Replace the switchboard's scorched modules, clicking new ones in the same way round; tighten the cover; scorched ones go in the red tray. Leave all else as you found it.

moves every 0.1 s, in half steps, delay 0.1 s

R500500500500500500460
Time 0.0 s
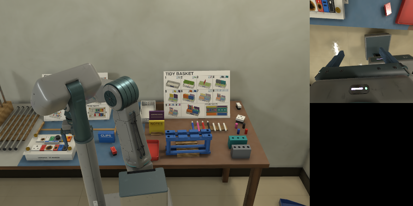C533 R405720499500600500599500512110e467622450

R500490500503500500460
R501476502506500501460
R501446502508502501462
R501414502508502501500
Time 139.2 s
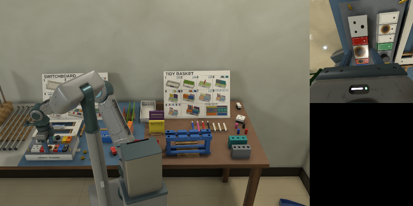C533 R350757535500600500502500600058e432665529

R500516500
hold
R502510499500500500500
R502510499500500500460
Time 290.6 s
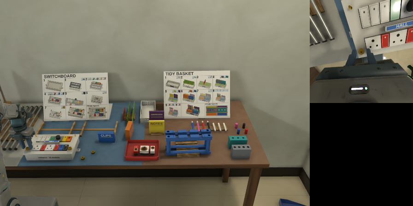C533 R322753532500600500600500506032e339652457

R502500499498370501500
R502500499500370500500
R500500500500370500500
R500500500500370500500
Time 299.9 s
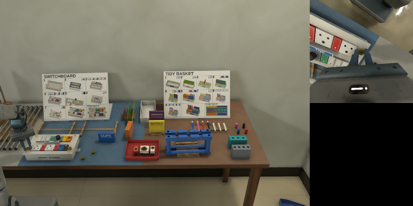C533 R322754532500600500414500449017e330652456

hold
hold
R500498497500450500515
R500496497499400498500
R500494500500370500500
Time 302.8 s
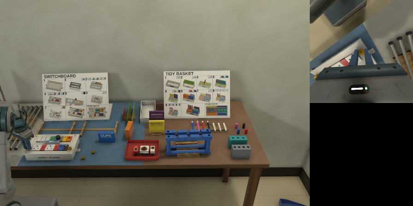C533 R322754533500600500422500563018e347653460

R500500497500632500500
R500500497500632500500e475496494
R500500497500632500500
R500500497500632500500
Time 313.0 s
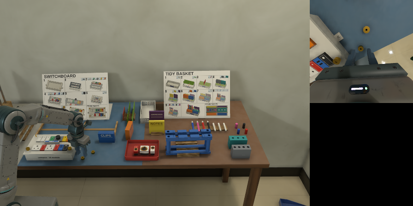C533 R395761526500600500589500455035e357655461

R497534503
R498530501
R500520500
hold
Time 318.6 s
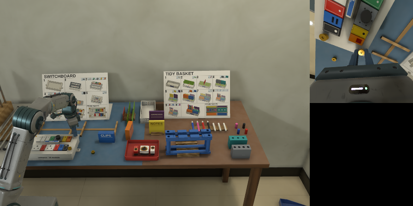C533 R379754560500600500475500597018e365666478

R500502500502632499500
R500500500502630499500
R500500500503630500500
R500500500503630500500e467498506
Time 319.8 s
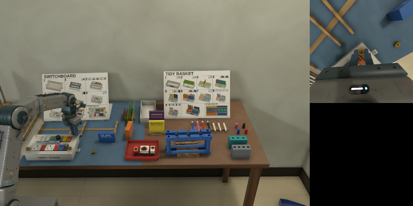C533 R379754560500600500564500424018e348666483

R497500500500630500500
R497500500502630499500
R497500500502630499500e465508510
R497500500500630500500
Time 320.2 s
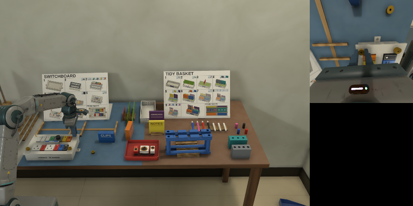C533 R379754560501600500481500402018e342668485

R496500501501630502500
R496500501503628500500
R496500501502628499500e464514513
R496500501502620499500
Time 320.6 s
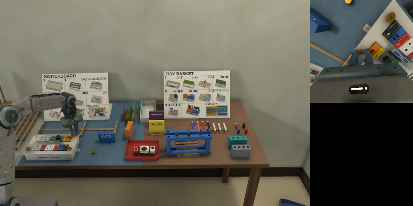C533 R379754560500600499411500454018e336670487

R496500501502580499500
R496498501503534500500
hold
hold
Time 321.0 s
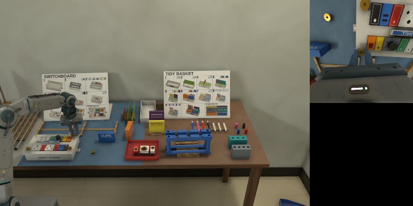C533 R379754560500600500401500488018e333671488

R496496501500448500514
R496494501500398500500
R502494499500372500500
R502498499498370501500e530490489
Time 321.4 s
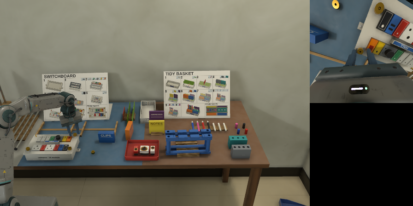C533 R378753560500600500421500438032e337669486

R502500499498370501500
R500500500500370500500
R503498500500372500500
R500498500500370500500
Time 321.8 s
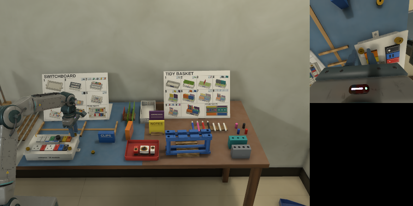C533 R379753560500600500499500400032e343667484

R500500500500370500500
R502498499500370500500e524494491
R502500499499370498500
R500500500497370500500
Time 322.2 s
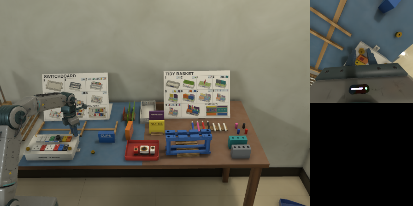C533 R379753560500600500578500437032e349666482

R502500499498372501500
R500500500498372501500
R500500500500370500500
R500498500500370500500e522498492
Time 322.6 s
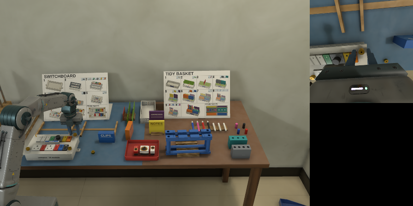C533 R379753560500600500598500521032e355666480

R502498499500370500500
R500500500500370500500
R502502499500370500500
R502504499497370500500
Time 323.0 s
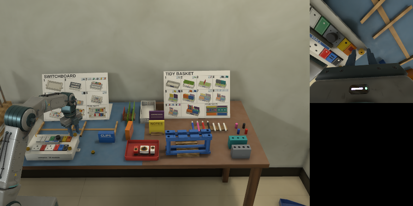C533 R379753560500600500544500590032e360665479

R499504498497370500500
R500504500500370500500e525504496
R500502500500372500500
R500500500500388500468
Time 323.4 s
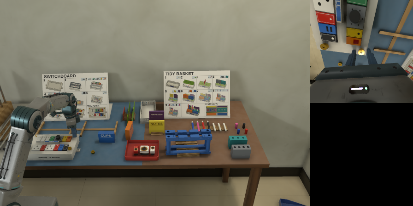C533 R379754560500600500458500591032e366666478

R500500500500470500500
R500500500501562502500
R500500500500618500500
R500500500500630500500
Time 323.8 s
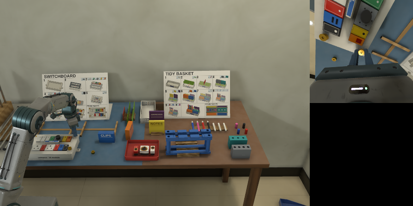C533 R379754560500600500475500597017e365666478

R500500500502630499500e465496508
R500500500502630499500
R500500500502630499500
R500500500502630499500
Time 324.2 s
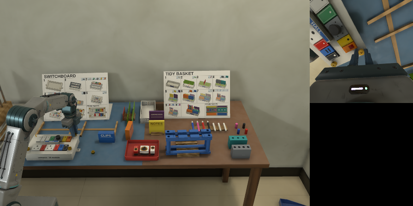C533 R379754560500600500560500580017e359666479

R499500498502630499500
R499500498502630499500e468498508
R499500498502630499500
R499500498500628500500
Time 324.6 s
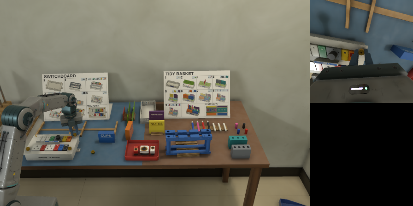C533 R379754560500600500600500503017e353666481

R499500498500628500500
R497500500500630500500e466504509
R497500500500630500500
R497500500502630499500
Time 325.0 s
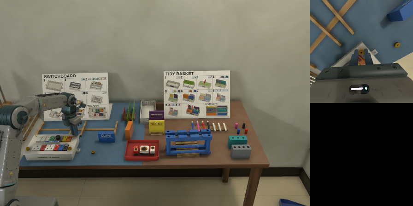C533 R379754560500600500565500424017e348667483

R497500500502630499500
R497500500502630499500
R497500500501630502500e466510512
R497500500503630500500
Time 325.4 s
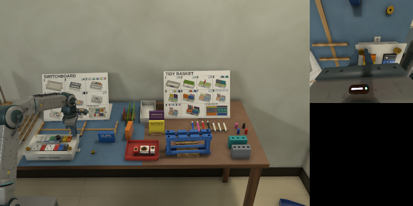C533 R379754560500600499481499402017e342668485

R496500501503630500500
R496500501502628499500
R496500501500628500500
R496500501502622499500
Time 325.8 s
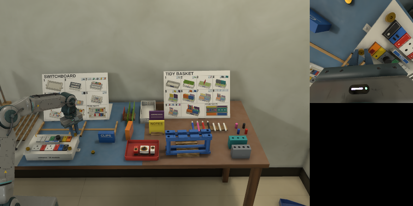C533 R379754560500600499412500453017e336670488

R496500501502580499500
R496500501502534499500
hold
hold
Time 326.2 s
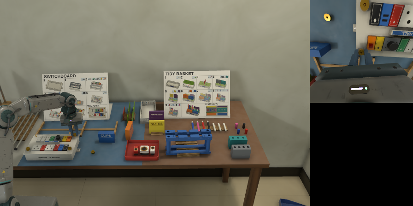C533 R379754560500600500401500488017e333671488

R496498501500448500515e507496497
R496496501500398500500
R502496499500370500500
R503496497498370501500
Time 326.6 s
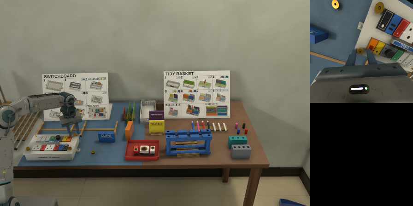C533 R378754560500600500422500438032e337669487

R502498499498370501500
R500498500500370500500e528492490
R502498499500372500500
R500500500500372500500
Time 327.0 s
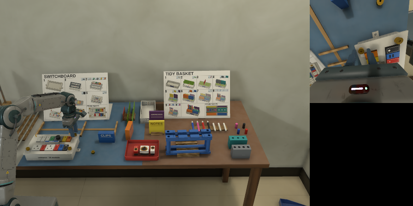C533 R378753560500600500499500400032e343667484

R501500502500370500500
R500500500500370500500
R500500500497370500500
R502500499497370500500e523496494
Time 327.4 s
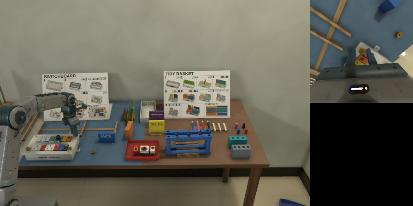C533 R379753560500600500578500437032e349666482

R502500499500370500500
R499498498500370500500
R502498499500372500500
R500500500497372500500
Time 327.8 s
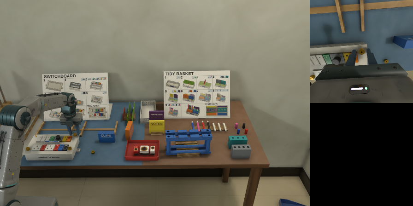C533 R379753560500600500598500521032e355665480

R502500499498370501500
R500500500498370501500e523502494
R502500499500370500500
R498502501500370500500
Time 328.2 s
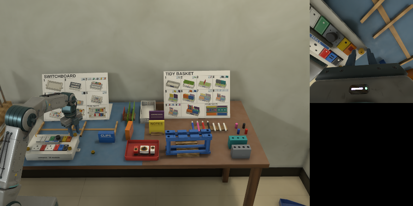C533 R379753560500600500545500590032e360666479

R500504500500370500500
R502504499500370500500
R500502500500370500500
R502500499498388501468e522504498
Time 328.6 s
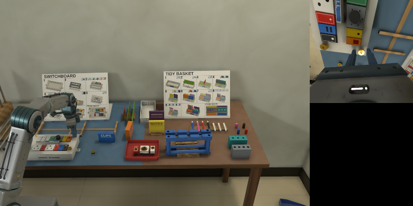C533 R379754560500600500458500591032e366666477

R500502500500470500500
R499500498500562500500
R499500498500618500500
R499500498500630500500
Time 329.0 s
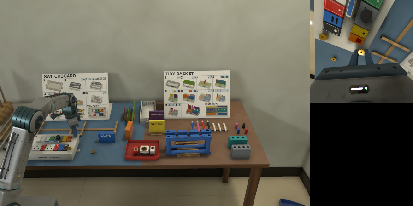C533 R379754560500600500475500597019e365666478

R497500500500630500500
R497500500502630499500
R497500500502630499500e465498508
R497500500502630499500
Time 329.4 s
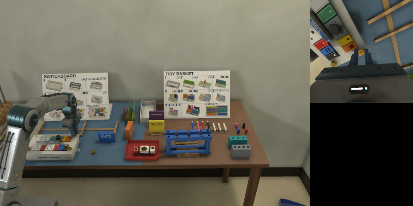C533 R379754560500600500560500580019e359666479

R498500501502630499500
R498500501502630499500
R498500501502630499500
R498500501502630499500e465502508
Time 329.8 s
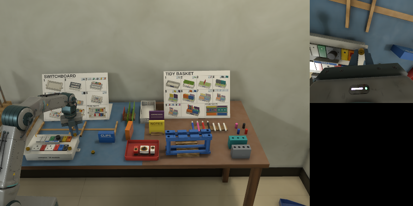C533 R379754560500600499600500503019e354666481

R498500501502630499500
R498500501502630499500
R498500501502630499500
R498500501502630499500
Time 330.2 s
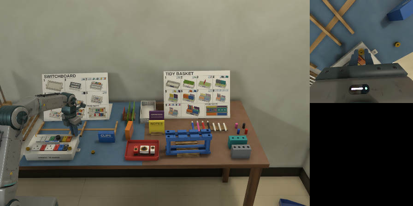C533 R379754560500600500565500424019e348667483

R498500501502630499500e465506510
R497500500502630499500
R497500500502630499500
R497500500503628500500
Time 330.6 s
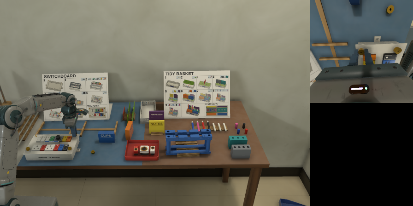C533 R379754560500600500481500402019e341668485

R497500500503628500500
R497500500503630500500e464514513
R497500500500630500500
R497500500500622500500
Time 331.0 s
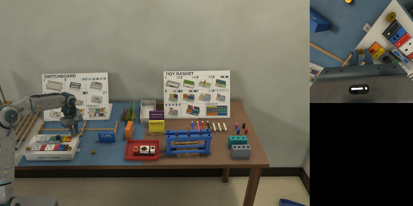C533 R379754560500600500411500454019e335671488

R497500500500580500500
R496500498500534500500
hold
hold
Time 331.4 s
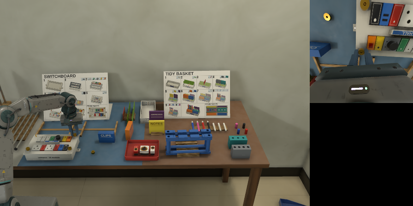C533 R379754560500600500401500488019e333672489

R496498498500448500513
R497496500500400500500
R497496500500370500500
R502496499500370500500e528486487
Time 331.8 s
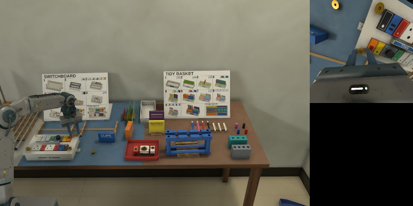C533 R378754560500600500421500438032e337670487

R502498499500370500500
R502500499500370500500
R502500499499370498500
R502500499497370500500
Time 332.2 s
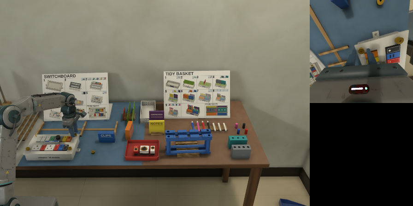C533 R379754560500600500499500400032e343667484

R500498500498370501500
R502498499498370501500e527494491
R500498500500370500500
R500500500500370500500
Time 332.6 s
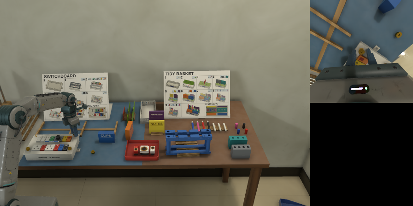C533 R379753560500600500578500437032e349666482

R502502499500372500500
R502500499500372500500
R499500498497370500500
R500498500497370500500e522500495
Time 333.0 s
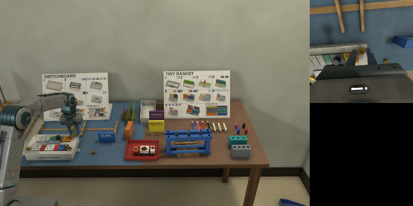C533 R379753560500600500598500521032e355665480

R500500500498370501500
R500500500500370500500
R502502499500370500500
R500502500500370500500
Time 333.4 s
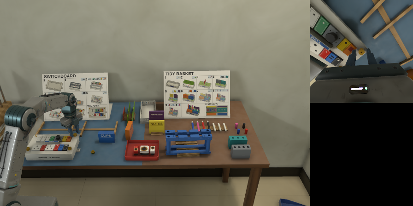C533 R379753560500600500544500590032e360665479

R500502500498372501500
R502504499498372501500e525506496
R500502500500370500500
R500502500500386500468
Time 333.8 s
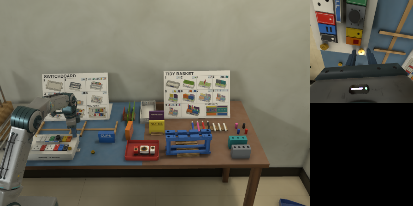C533 R379754560500600500458500591032e366667478

R502500499500470500500
R500500500500562500500
R499500498502618499500
R499500498502630499500
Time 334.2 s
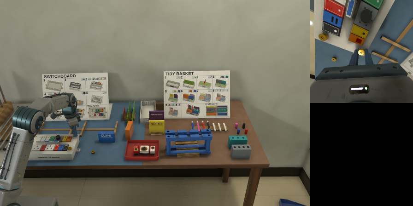C533 R379754560500600500475500597018e365666478

R499500498500630500500e465496508
R500500500500630500500
R500500500500630500500
R500500500500630500500
